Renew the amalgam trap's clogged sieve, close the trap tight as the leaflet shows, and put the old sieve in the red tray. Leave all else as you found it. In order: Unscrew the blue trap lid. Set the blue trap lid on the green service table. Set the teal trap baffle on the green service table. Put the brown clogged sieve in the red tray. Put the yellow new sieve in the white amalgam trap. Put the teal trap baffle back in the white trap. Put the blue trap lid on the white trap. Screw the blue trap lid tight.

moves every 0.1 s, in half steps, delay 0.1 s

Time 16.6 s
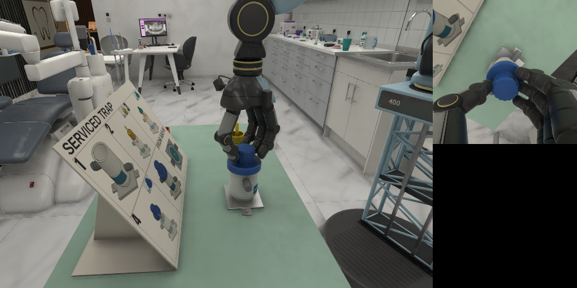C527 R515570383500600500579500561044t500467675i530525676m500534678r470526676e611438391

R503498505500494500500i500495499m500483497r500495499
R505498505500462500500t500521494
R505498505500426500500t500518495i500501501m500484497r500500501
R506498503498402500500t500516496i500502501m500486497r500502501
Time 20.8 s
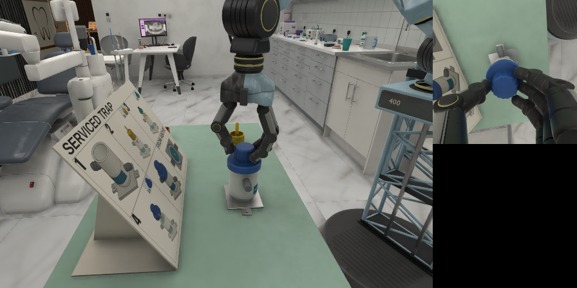C527 R515569383500600500597500477047t500464677i530525677m500535679r470525677e586439451

R502500500500542500500t500494500i500510501m500506500r500510501
R502500500500578498500t500494500i500510501m500504500r500510501
R500500500500598498500i500508501m500501499r500508501
R498500500500600500500t500499499m500498499
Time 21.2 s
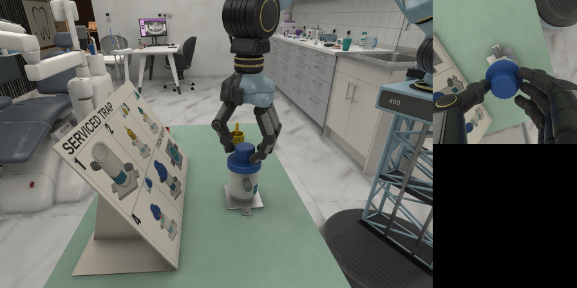C527 R515569383500600500587500452056t500460676i530533678m500540679r470533678e588437448

R500500500500600500500t500501499i500502500r500502500
R502500500500602500500t500502500
R500500500500602500500i500501500
R500500502502602500500
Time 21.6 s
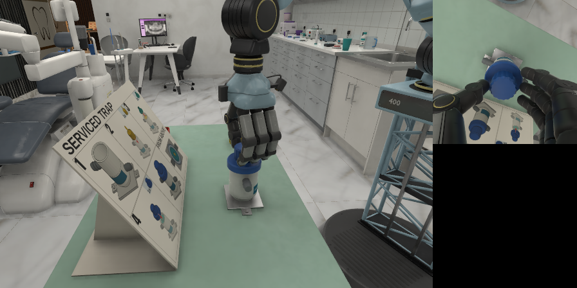C527 R515569383500600500524500403055t500460676i530537678m500538678r470537678e592434437

R500500502500600500500
R500500500500600500500
R500500500500602500500
R500500500502602500500
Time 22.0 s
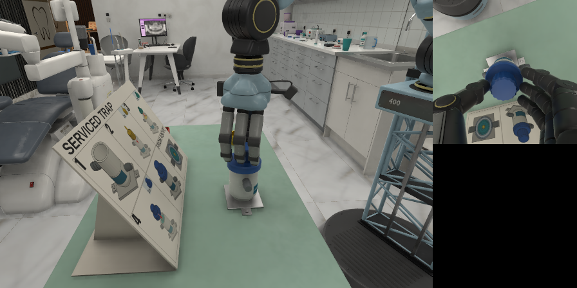C527 R515569383500600500462500407054t500460676i530537678m500538678r470537678e595432431

R500500500500600500500e513498468
R502500500500600500500
R500500502500602500500
R500500500500602500500
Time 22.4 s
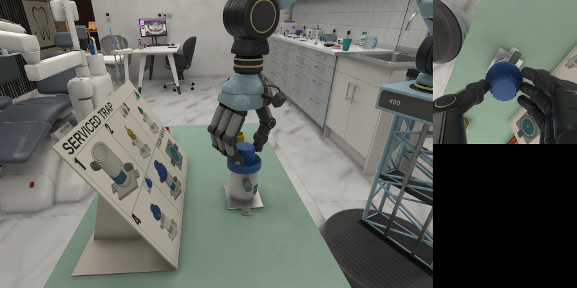C527 R515569383500600500410500456054t500460676i530537678m500538678r470537678e598432424

R500500500500600500500
R500500502500600500500
R500500500502600500500
R500500500502602500500
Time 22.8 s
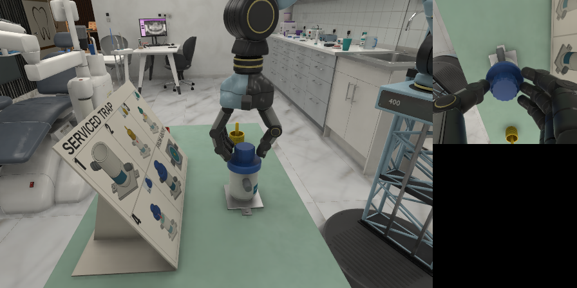C527 R515569383500600500404500526054t500460676i530537678m500538678r470537678e602431416

R500500500500602500500
R502500502500602500500
R502500502500600500500
R500500500500600500500
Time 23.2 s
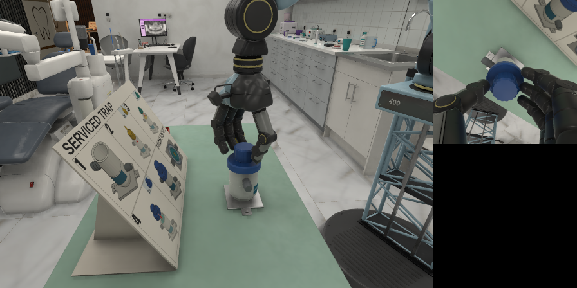C527 R515569383500600500446500584054t500460676i530537678m500538678r470537678e605432408

R500500500502600500500
R500500500502602500500
R500500498502602500500e514510464
R500500500500600500500
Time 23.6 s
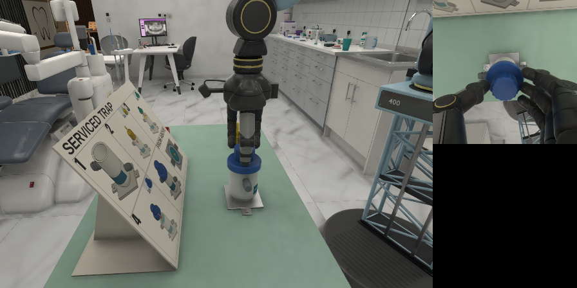C527 R515569383500600500515500599054t500460676i530537678m500538678r470537678e608434400

R500502502500600500500
R500500502500590500500
R500500500502554500500
hold
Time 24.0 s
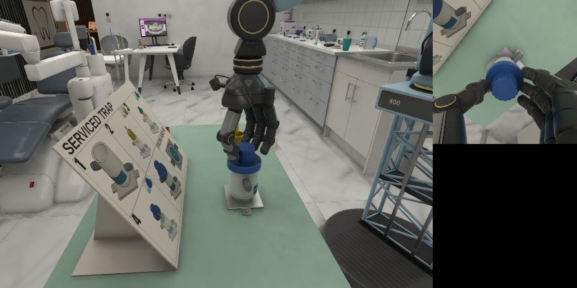C527 R515569383500600499579500562054t500460676i530537678m500538678r470537678e611437392

hold
hold
Rt500503500i500498500m500498500r500498500
R500500500500498500500t500505500i500495500m500495500r500495500
Rt500505500m500491500
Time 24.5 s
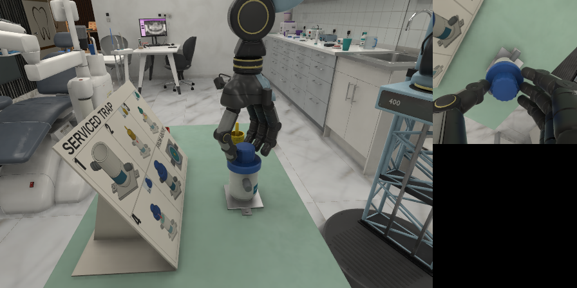C527 R515569383500600500580500560053t500461676i530537678m500537678r470537678e611437391

Rt500506500i500495500m500495500r500495500
Rt500501500i500495500m500501500r500495500
hold
Rt500510497i500497499m500494498r500497499
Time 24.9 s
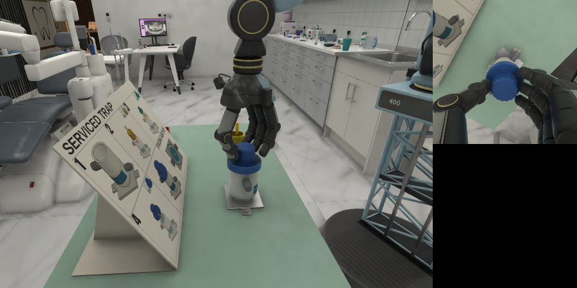C527 R515569383500600500580500560047t500464676i530531678m500534678r470531678e611437391

R500500500500492500500t500519494i500494498m500489498r500494498
R500500500500460500500t500526491i500491497m500485497r500491497
R502498500500424500500t500524492
R504498503498404500500i500494499m500483497r500494499
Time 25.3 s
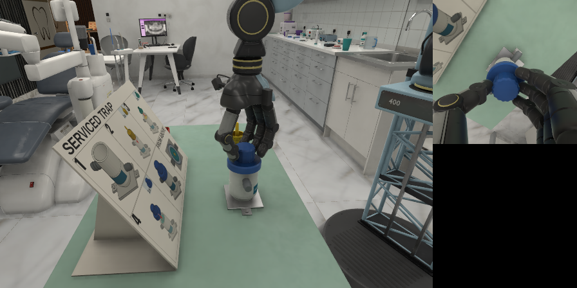C527 R514569383500600500573500568044t500467675i530525676m500535678r470525676e610437392

R504498503498398500500t500521494
R503498505498396500500t500519494i500500501r500499500
R503498505498396500500t500517496i500502501m500484497r500501501
R501498504498398500500t500514496i500503501m500487498r500502501
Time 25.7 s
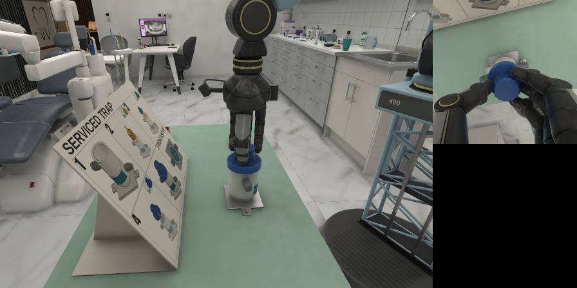C527 R515569383500600501512499599044t500468675i530520675m500536678r470520675e607434400

R501498504498398500500t500513497
R499498506498398500500t500511497i500503501m500489498r500503501
R499498506498398500500t500510498i500503501m500488498r500503501
R499498504498396500500t500509498
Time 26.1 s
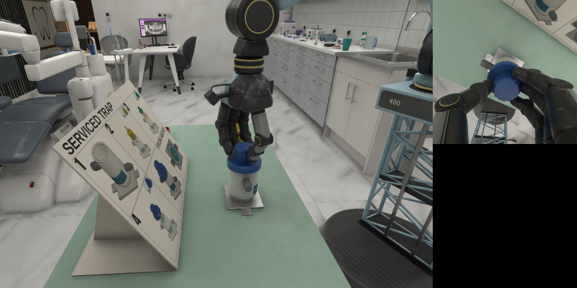C527 R515569383500600501443499582044t500468676i530522676m500536678r470522676e605432408

R497498504498396500500r500502500
R497498504498398500500i500501500
R498498502500398500500t500509497i500501500m500489498
R498498502500398500500
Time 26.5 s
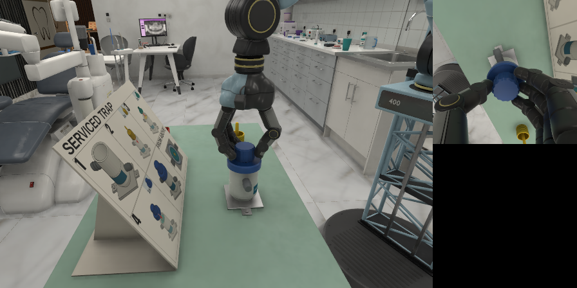C527 R515569383500600500403500524045t500467676i530525677m500535678r470525677e602431417

R498498502500396500500t500510497
R498498502498396500500t500512497i500499500m500489498r500499500
R496498499498396500500t500513496i500498499m500488497
R496498499500398498500t500514496
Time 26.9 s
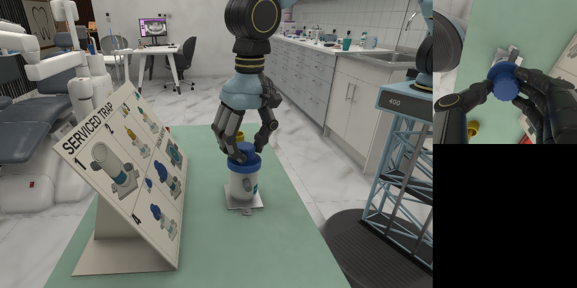C527 R515569384499600500412500453045t500467676i530525677m500535678r470525677e599431424

R498498498500398500500i500498499m500487497r500498499
R498498498500398500500i500499500r500498500
R498496498498398500500
R499498496500396500500
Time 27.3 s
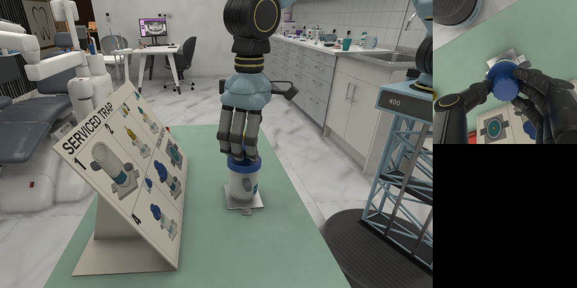C527 R515569384500600500465500406044t500467676i530523676m500535678r470523676e595432432

R499496496500396500500
R501496496500396500500
R501496496498398500500t500512497i500501500m500488498r500501500
R501496496498398500500
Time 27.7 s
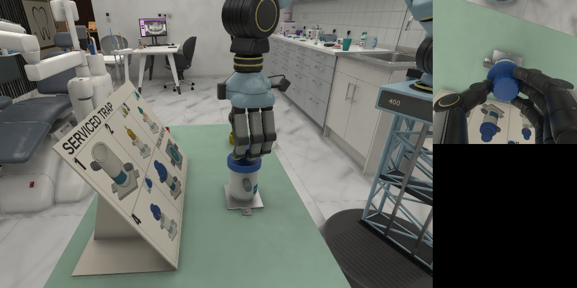C527 R515569384500600500536500407044t500467676i530523676m500535678r470523677e592434440

R501496496500398500500
R503496496500396502500r500501500
R503496496500406502500
R503496496500442500500
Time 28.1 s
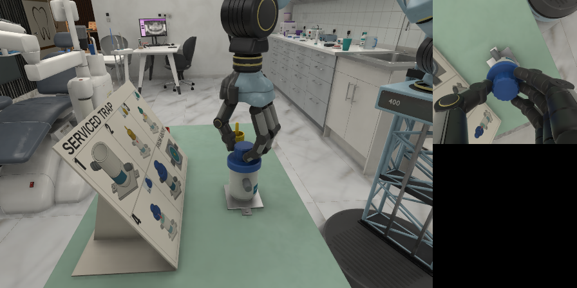C527 R515568384500600500593500462045t500466676i530524676m500534679r470524677e587438450

R503496496500478500500
hold
hold
Rt500509498m500492498
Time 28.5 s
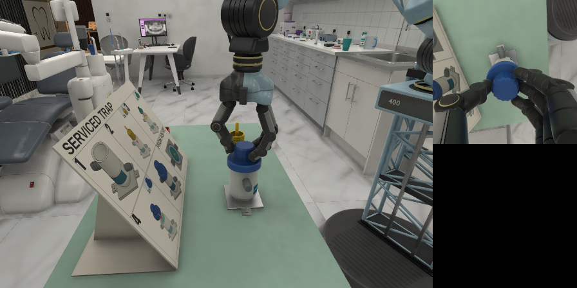C527 R515568384500600500598500478045t500466676i530524676m500534679r470524677e586438451

R505498497500502500500t500502500m500498500
Rt500499500m500501500
Ri500501500r500501500
R502498498t500500499i500502500m500501500r500502500
R500498498500506500500t500500499m500502500
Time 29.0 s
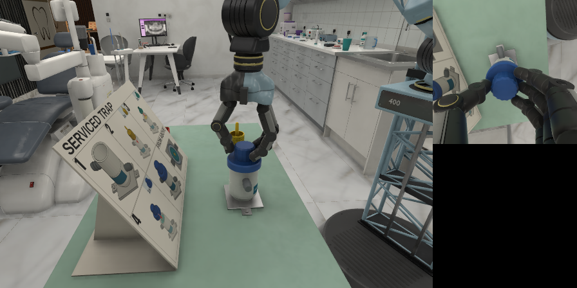C527 R515568384500600500597500478048t500463677i530524676m500535679r470524677e587438451

R500500498500540500500t500498499i500504500m500504500r500504500
R500500498500576500500t500495500i500510501m500506500r500510501
R502498500500596500500t500495499i500510501m500504499r500510501
R500498500500600500500t500498500i500508501m500501499r500508501e517486468
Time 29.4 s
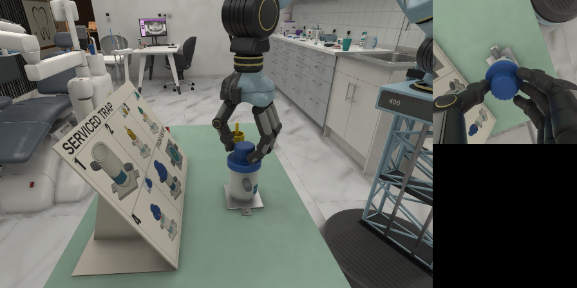C527 R515568383500600500584500445055t500461676i530531677m500539679r470531677e588437448

R500500502500602500500i500505501m500498500
R500500502500602500500t500501500r500503500
R500500500500600500500m500498500
R500500500500600498500
